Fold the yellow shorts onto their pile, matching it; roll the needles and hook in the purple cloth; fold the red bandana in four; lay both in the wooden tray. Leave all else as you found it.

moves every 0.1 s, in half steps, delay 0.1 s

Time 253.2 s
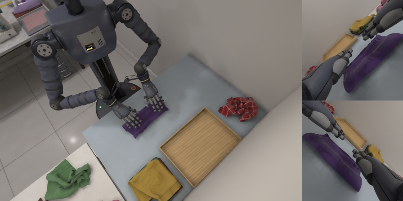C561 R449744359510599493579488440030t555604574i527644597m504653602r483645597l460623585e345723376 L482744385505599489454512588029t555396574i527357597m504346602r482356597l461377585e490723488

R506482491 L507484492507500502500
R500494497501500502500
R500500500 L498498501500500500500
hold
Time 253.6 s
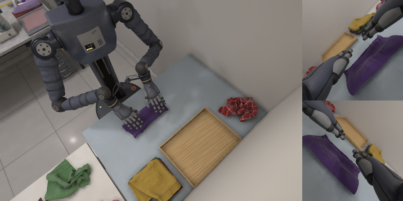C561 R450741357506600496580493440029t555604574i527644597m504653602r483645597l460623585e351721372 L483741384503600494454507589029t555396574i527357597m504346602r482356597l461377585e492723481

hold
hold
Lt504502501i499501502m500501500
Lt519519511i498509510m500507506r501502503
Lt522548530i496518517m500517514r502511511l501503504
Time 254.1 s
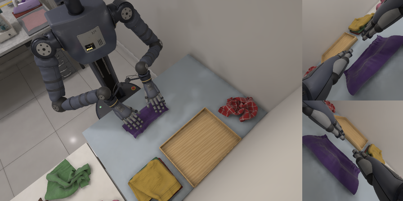C561 R450741357506600496580493440029t555604574i527644597m504653602r483645597l460623585e351721372 L483741384503600494455507589030t557397575i526357598m504347603r482356597l461377585e492723481

Lt500576544i495532523m500528518r504521517l505507508
Lt457590540i496525516m500537516r504524517l509513513
Lt444572522i498520510m500527510r503526514l509515513
Lt458543505m500517504r502518508l506510508
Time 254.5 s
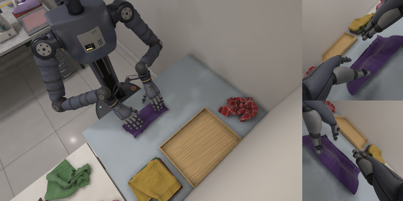C561 R450741357506600496580493440029t555604574i527644597m504653602r483645597l460623585e351721372 L483741384503600494455507589082t551483624i521389622m504383623r486378616l467386596e492723481

Lt482520497l503505504
Lt493508498l501502502
Rt503498501i500498502 Lt493503499
Rt519481512i498490511m500494506r500498502l500500501
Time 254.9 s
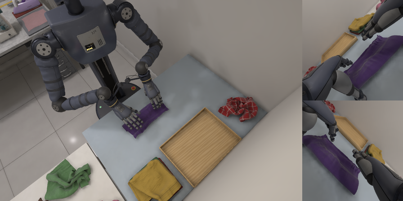C561 R450741357506600496580493440030t555604574i527644597m504653602r483645597l460623585e351721372 L483741384503600494455507589096t520512623i521398625m504393625r488393621l471395602e492723481

Rt522453530i497482517m500481515r502490510l502498503
Rt500424544i495468523m500469518r503478518l505492510
Rt456410540i496475516m500469515r504469520l509485515
Rt445428522i498483509m500476509r503479512l510484514
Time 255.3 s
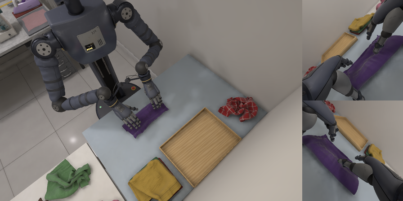C561 R450741357506600496580493440062t572547611i523619618m504628619r485629611l464619591e351721372 L483741384503600494455507589096t515512623i521398625m504393625r488393621l472397603e492723481

Rt458459505i499492504m500483504r502484507l506489508
Rt482480497r501492503l503496503
Rt489492498
Rt493501500i500499500r500497500l501499501 Lt500499500i500498499m500501500r500501500l500501501
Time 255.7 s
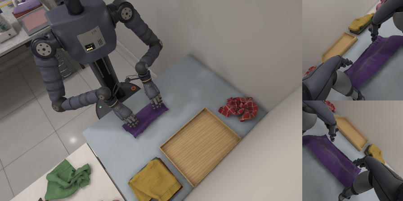C561 R450741357506600496580493440096t521490624i521605624m504607625r487608621l471605602e351721372 L483741384503600494455507589096t515512623i521398625m504393625r488393621l472397603e492723481

R500502500t495511501i500492501m500491500r500490500l501493504 L502502499t500491501i500507500m500510500r500510500l500507504
R502504499t498512501i500488500m500488500r500488500l501491505 L502504499501500502500t500489501i500509500m500512500r500512500l501509505
R503508498501500502500t499512500m500488500r500488500l501491504 L500508497t499485501i500508499m499512500r500512500l501508504
R503512498504500502500t500508499i500495498m500489500r500489500l500491504 L500512497501500502500t499494500i500505499r500506500l500503501
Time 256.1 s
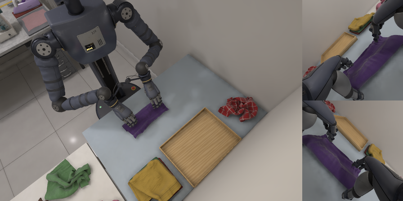C561 R450742357505600496580493440080t515499625i521593627m504597625r488597622l472597606e351721372 L483742384503600494455506589083t516503624i521407626m505403625r488403621l472404607e492723481

R505514496t500504500m500495500r500495500l500498501 L500514497502502503500t500488501i500503500m500503500r500506500l500503501
R505514496501500502500t500502500i500496500m500495500r500496500l500496501 L503514498t500496500i500503500m500504500l500503501
R505514496502498503500t500506500i500496500m500499500 L503514498503500500500i500503500m500505500r500504500l500503501
R505512496504498502500t500501500i500499500l500498501 L502514499504500502500t500492500i500505500m500503500l500502501
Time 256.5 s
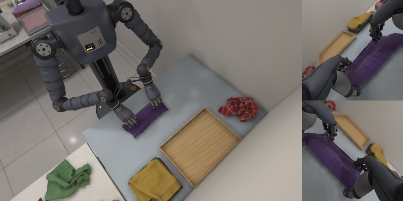C561 R451745356504600498580496440069t515505624i521589625m504589625r488589622l473591608e352721372 L483745383501600496455504589067t515493625i521411625m504409625r488410621l472409608e492723481

R504514495t500505500i500497500m500498500 L500514497t501479498i500512500m500505500
R504514495501500502500t500498500i500499500m500499500 L502514496502502503500t500502500i501500500m500501500
R503512498502500503500 L500512497
R503508498i500501500 L503508498501500502500
